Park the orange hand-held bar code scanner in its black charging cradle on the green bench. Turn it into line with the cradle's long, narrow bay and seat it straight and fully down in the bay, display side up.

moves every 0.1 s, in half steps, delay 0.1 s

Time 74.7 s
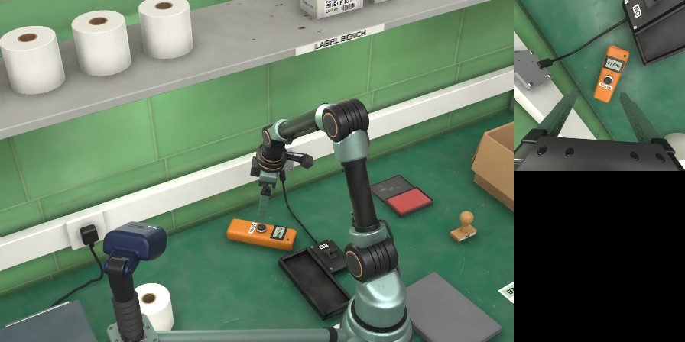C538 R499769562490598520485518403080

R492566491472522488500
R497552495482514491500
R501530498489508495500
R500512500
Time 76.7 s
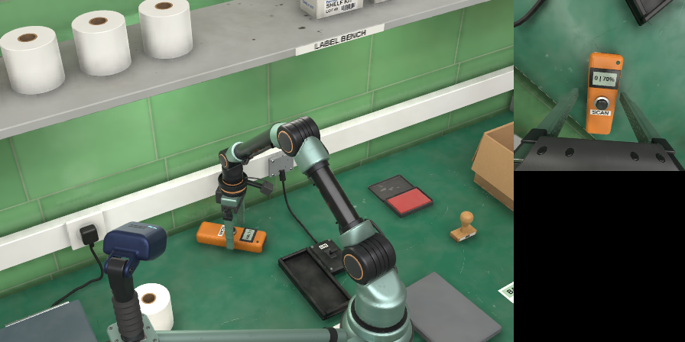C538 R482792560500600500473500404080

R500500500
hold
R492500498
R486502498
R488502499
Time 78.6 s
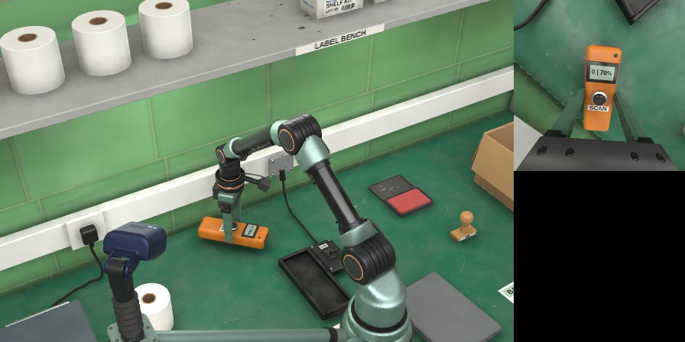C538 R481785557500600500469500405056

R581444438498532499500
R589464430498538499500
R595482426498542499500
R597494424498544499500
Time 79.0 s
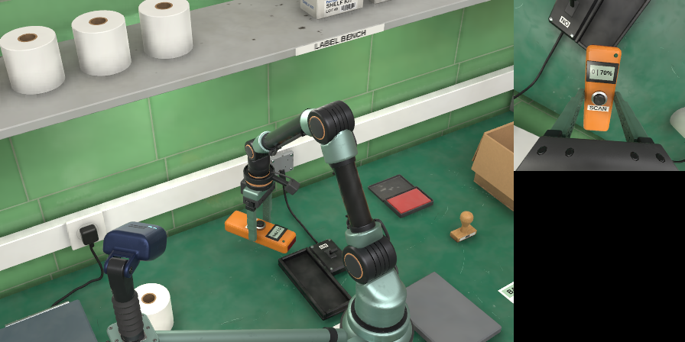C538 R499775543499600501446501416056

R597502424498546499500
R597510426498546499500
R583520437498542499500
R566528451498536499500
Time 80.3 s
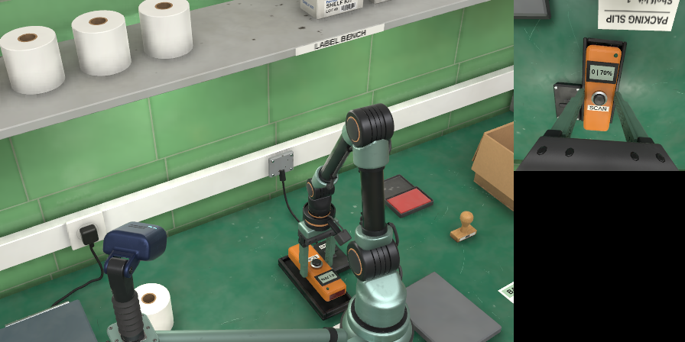C538 R528784521500600500412500453056

R498522499
R498516499
R500510500
hold
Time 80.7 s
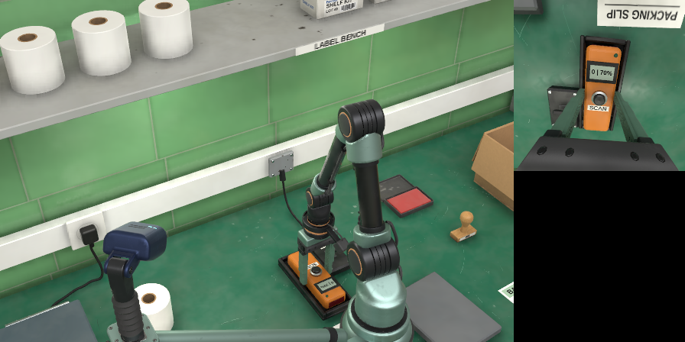C538 R528790521500600500412500453056

hold
R500504500500500500525
hold
hold
hold
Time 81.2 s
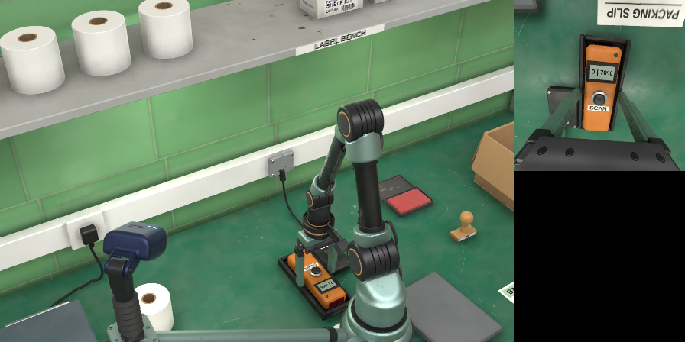C538 R528790521500600500412500453080

R500498500
R500478500
R500454500
R500430500502500501500
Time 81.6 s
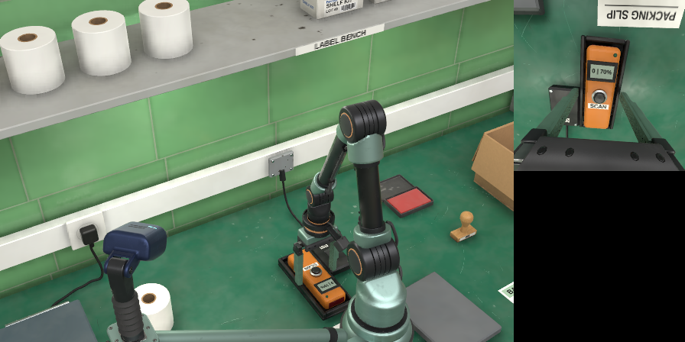C538 R528787521500600500412500453080

R500416500
R500414500504500501500
R500416500508500502500
R499424502510500503500
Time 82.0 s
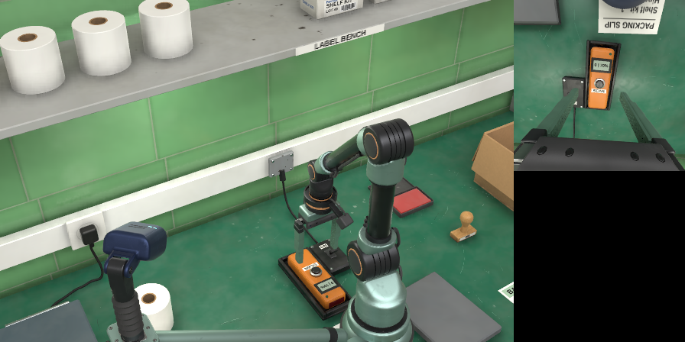C538 R528769521499600503412500453080

R499436502510500503500
R500462500
hold
R500500500500500500500
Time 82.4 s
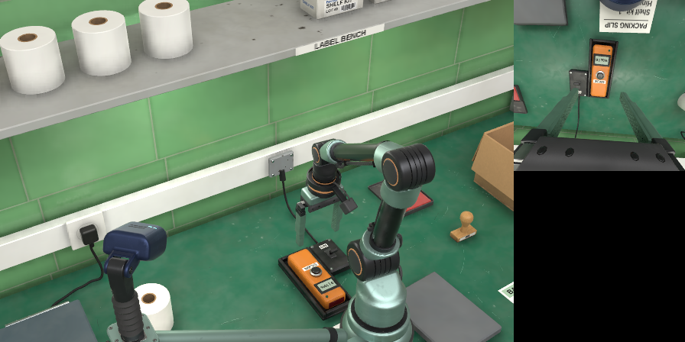C538 R528758521497600509412501453080

hold
hold
hold
hold
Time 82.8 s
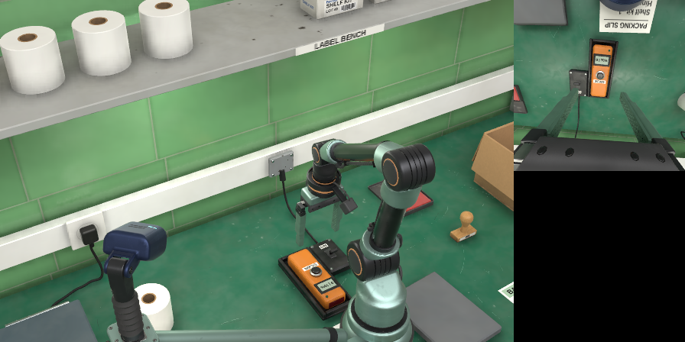C538 R528758521497600509412501453080

hold
hold
hold
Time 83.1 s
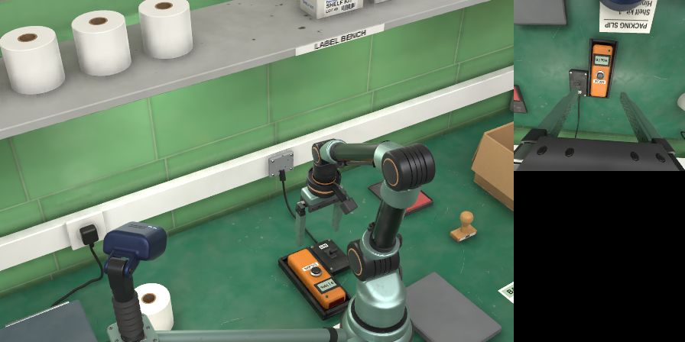C538 R528758521497600509412501453080

hold
hold
hold
hold
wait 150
done
